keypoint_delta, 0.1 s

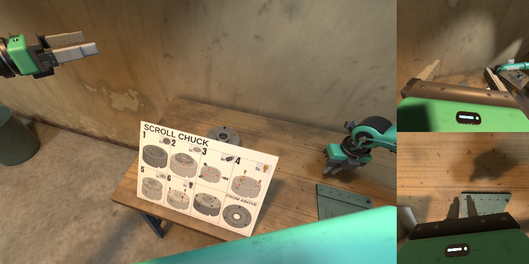R 469 594 324, -1 100 -1, 99 1 -13, 19. L -248 182 407, 80 7 60, 60 -14 -79, 110. Base. Camera 690, 0 76 64, 100 0 0

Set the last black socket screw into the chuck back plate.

R545505471501500497501500507 L500500500 B500500500
